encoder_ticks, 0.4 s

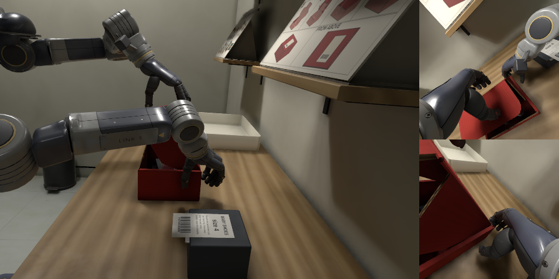R joints 23 70 -65 50 85 -64 -16, 647 -81 867, -19 25 -95, 79 61 0, 54, tips 15 12 124, 21 81 125, 4 81 125, -12 82 121, -28 84 109. L joints 14 100 -81 84 63 -85 68, 558 -10 1032, 4 0 -100, -100 4 -4, 66, tips 15 -6 125, 21 -87 125, 4 -87 125, -12 -88 121, -27 -87 110. Torso joints 517. Base. Camera 599 -745 1193, 11 95 -30, 99 -9 9
2309,2842,1310,2617,3020,1325,1870,54,15,12,124,21,81,125,4,81,125,-12,82,121,-28,84,109,2202,3189,1127,3006,2764,1078,2823,66,15,-6,125,21,-87,125,4,-87,125,-12,-88,121,-27,-87,110,517,0,0,2048

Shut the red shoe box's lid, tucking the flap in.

2309,2841,1311,2616,3019,1326,1870,54,15,12,124,21,81,126,4,81,125,-12,82,121,-27,84,109,2222,3158,1070,3096,2686,1109,2916,66,15,-6,124,21,-87,125,4,-87,125,-13,-88,121,-27,-90,109,516,0,0,2048
